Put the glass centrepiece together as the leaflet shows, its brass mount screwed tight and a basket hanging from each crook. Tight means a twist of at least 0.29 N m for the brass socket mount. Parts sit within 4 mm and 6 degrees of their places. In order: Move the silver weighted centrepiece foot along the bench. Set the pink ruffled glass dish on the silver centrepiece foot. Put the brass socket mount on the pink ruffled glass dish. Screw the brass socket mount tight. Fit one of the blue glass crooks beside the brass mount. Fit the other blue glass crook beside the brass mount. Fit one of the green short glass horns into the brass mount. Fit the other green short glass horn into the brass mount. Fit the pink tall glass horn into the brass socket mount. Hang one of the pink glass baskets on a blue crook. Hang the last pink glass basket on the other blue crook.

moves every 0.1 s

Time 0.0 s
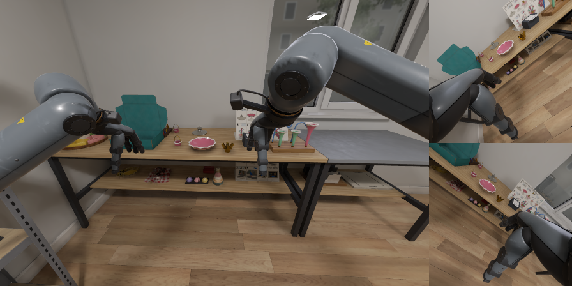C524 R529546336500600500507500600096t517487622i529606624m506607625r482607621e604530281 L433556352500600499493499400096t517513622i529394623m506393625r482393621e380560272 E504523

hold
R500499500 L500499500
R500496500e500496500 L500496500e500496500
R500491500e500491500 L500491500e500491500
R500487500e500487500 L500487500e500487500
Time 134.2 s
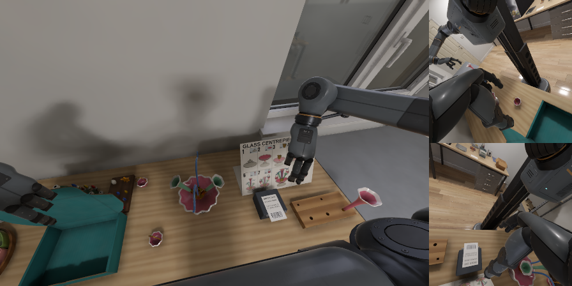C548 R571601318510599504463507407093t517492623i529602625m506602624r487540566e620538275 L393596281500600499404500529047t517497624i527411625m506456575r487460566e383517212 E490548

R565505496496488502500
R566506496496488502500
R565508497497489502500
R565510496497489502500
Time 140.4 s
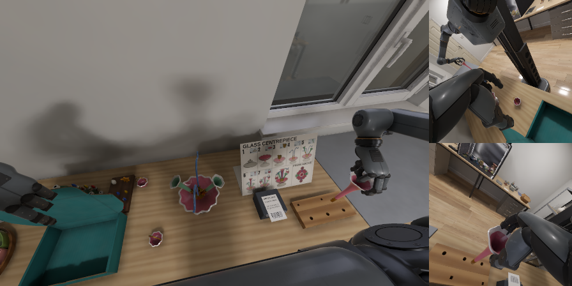C548 R629621315502599489497489401057t517513623i527589624m506586624r487542557e622539269 L393596281500600499404500529047t517497624i527411625m506456575r487460566e383517212 E490548

R441476505499514501500
R440476505499514501500
R440477505500514501500
R440478506500514501500e498498505
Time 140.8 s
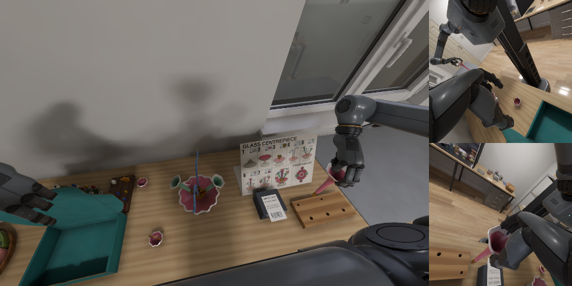C548 R604611317500599489477489403057t517513623i527589624m506586624r487542557e621537270 L393596281500600499404500529047t517497624i527411625m506456575r487460566e383517212 E490548

R439479506500514501500
R439480506500514501500
R439480506500515502500
R439480506500515502500
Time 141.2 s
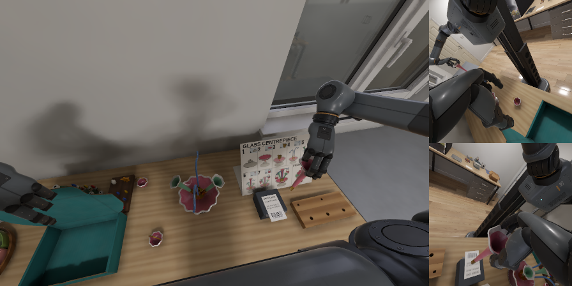C548 R577602319497599489457489410057t517513623i527589624m506586624r487542557e620538273 L393595281500600499404500529047t517497624i527411625m506456575r487460566e383517212 E490548

R438480506500514501500
R438481505500514501500
R438482506500514501500
R438483506500515501500
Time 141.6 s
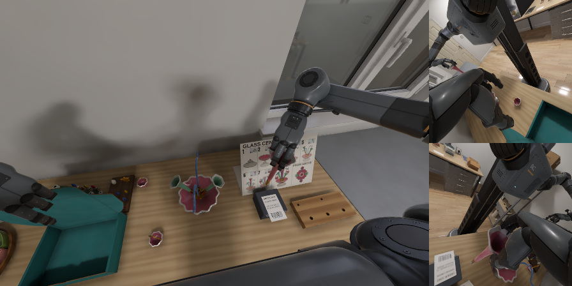C548 R551594322495599490439489421057t517514623i527589624m506586624r487542557e618544282 L393595281500600499404500529047t517497624i527411625m506456575r487460566e383517212 E490548

R437483506500515501500
R437483506500514501500e483509529
R437485505500514501500
R436486505500515501500
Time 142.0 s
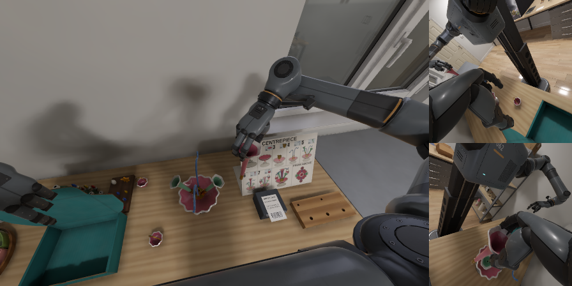C548 R524587324494599491424489436057t517514623i527589624m506586624r487542557e610549294 L393596281500600499404500529047t517497624i527411625m506456575r487460566e383517212 E490548

R436487506501515501500
R437489506501514501500
R438492505501514501500
R442496505501514501500
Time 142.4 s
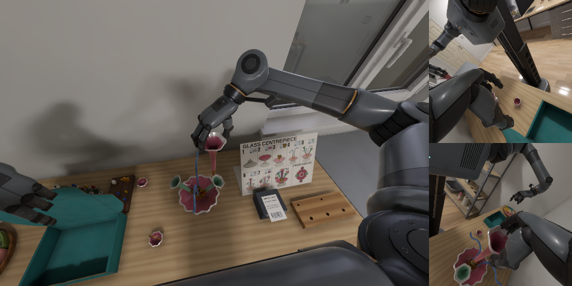C548 R497583327492599493412490454057t517514623i527589624m506586624r487542557e597551308 L393596281500600499404500529047t517497624i527411625m506456575r487460566e383517212 E490548

R455502504501511502500
R469509503500507502500
R484519502500504501500
R495529501
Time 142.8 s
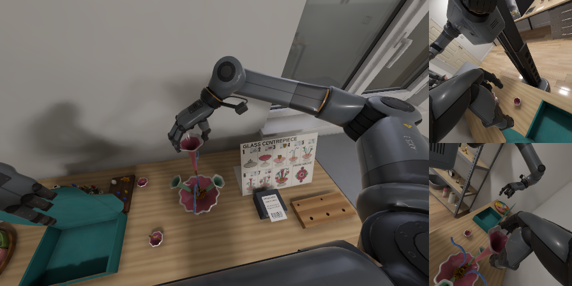C548 R483587328491599494407489464057t517514623i527589624m506586624r487542557e589553313 L393596281500600499404500529047t517497624i527411625m506456575r487460566e383517212 E490548

R500536500
R500541500
R499539500t503518498r500501499
R499536500
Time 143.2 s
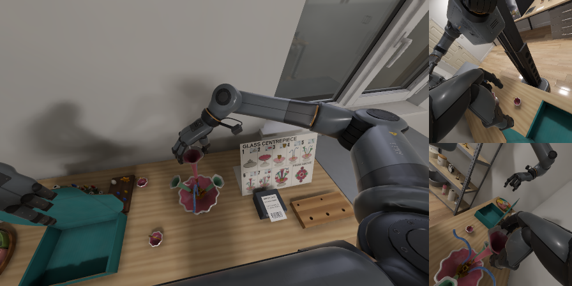C548 R482604328490599494407489465057t517514623i527589624m506585624r487542557e588560313 L393596281500600499404500529047t517497624i527411625m506456575r487460566e383517212 E490548

R500535500
R501534500
R501529499
R500523500
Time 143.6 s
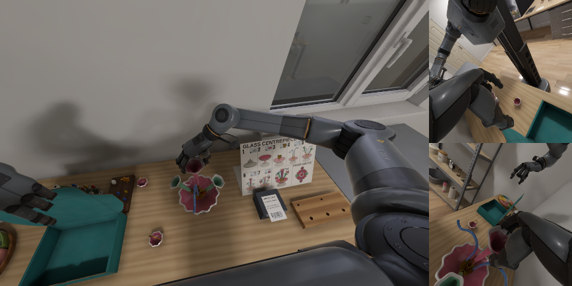C548 R482619328490599494407489465057t518514623i527589624m506585624r486543556e588567311 L393596281500600499404500529047t517497624i527411625m506456575r487460566e383517212 E490548

R500513500
hold
Rt500517498
hold
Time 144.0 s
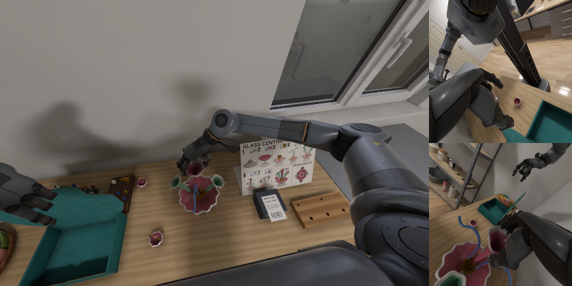C548 R482622328490599494407489465057t518514623i527589624m506585624r486543556e588568311 L393596281500600499404500529047t517497624i527411625m506456575r487460566e383517212 E490548

hold
hold
R500505500501500500500
R500509500
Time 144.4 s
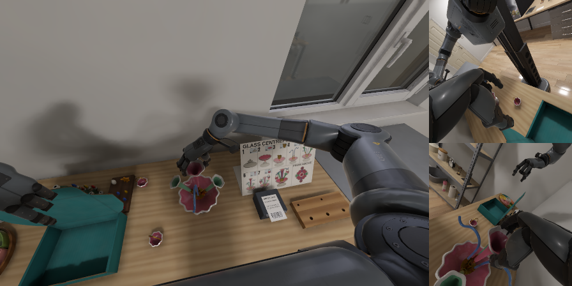C548 R482623328490599495407489465057t517513623i527589624m506585624r486543556e588569311 L393596281500600499404500529047t517497624i527411625m506456575r487460566e383517212 E490548

R500506500
hold
R500500500
hold
hold
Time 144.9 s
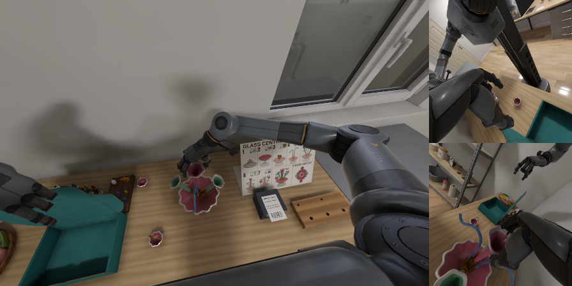C548 R482625328490599495407489465057t517513623i527589624m506585624r486543556e588569311 L393596281500600499404500529047t517497624i527411625m506456575r487460566e383517212 E490548

R500502499
R500504499
R500505499
R500505500
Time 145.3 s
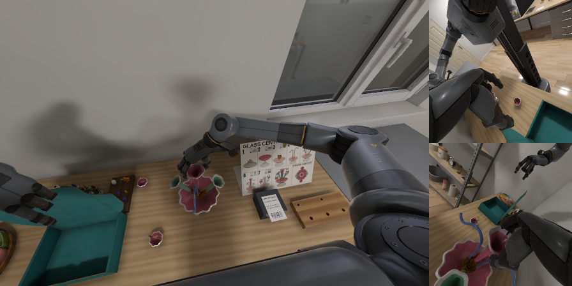C548 R482626328490599495407489465057t517513623i527589624m506585624r486543556e587570311 L393596281500600499404500529047t517497624i527411625m506456575r487460566e383517212 E490548

R500505500
R500505500
R500505500
R501506500
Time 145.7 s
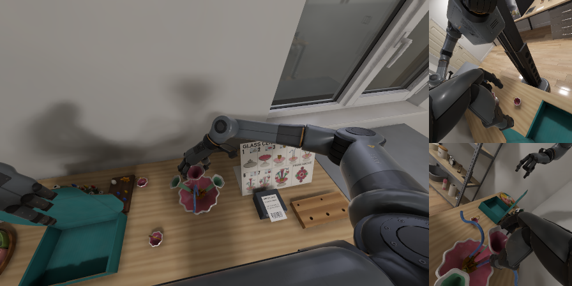C548 R482629328490599495407489465057t517513623i527589624m506585624r486543556e587571311 L393596281500600499404500529047t517497624i527411625m506456575r487460566e383517212 E490548

R501506499
R500505499
R500505500
R500505500
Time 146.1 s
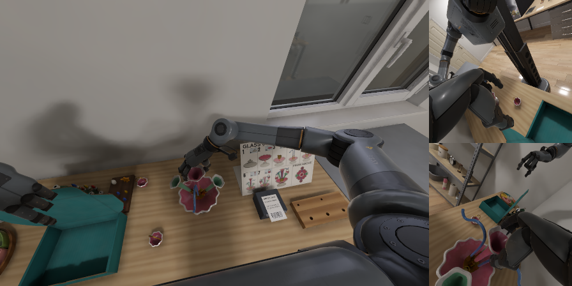C548 R482631328490599495407489465057t517513623i527589624m506585624r486543556e587573310 L393596281500600499404500529047t517497624i527411625m506456575r487460566e383517212 E490548

R500505500
R500505500
R500504500
R500499500
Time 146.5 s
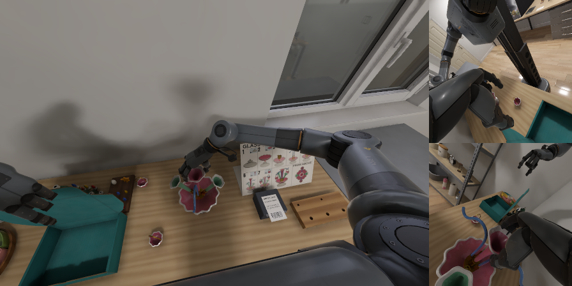C548 R482633328490599495407489465057t517514623i527589624m506585624r486543556e586573310 L393596281500600499404500529047t517497624i527411625m506456575r487460566e383517212 E490548

hold
hold
R500500500
hold
